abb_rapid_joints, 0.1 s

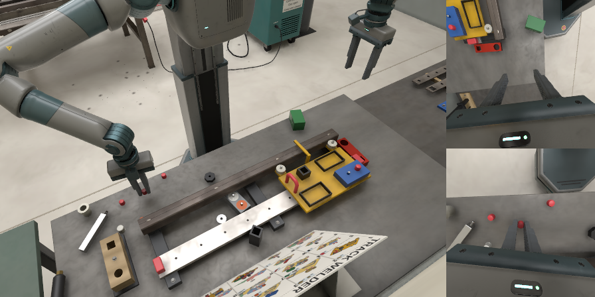R joints 34 83 -77 126 -122 61 -117, 327 -458 41, 0 0 -100, 23 97 0, 17. L joints 88 73 -93 134 86 -87 149, 424 360 258, 0 0 -100, -100 3 0, 69. Torso joints 829. Base. Camera 926 -448 835, -58 30 -76, 51 86 -5
T_ROB_R: MoveAbsJ [34.4,83.1,-76.9,125.6,-122.3,60.7,-116.6], vmax, fine, tool0;
T_ROB_R: g_MoveTo 16.8;
T_ROB_L: MoveAbsJ [88.1,72.5,-92.8,133.6,86.1,-87.1,149.2], vmax, fine, tool0;
T_ROB_L: g_MoveTo 68.6;
Set_torso [829.3];
Set_base [0.0,0.0,0.0];

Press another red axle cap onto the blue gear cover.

T_ROB_R: MoveAbsJ [38.0,79.8,-73.7,129.5,-119.8,69.4,-110.0], vmax, fine, tool0;
T_ROB_R: g_MoveTo 0.0;
T_ROB_L: MoveAbsJ [88.1,72.5,-92.8,133.5,86.1,-87.1,149.1], vmax, fine, tool0;
Set_base [-0.1,0.0,0.0];
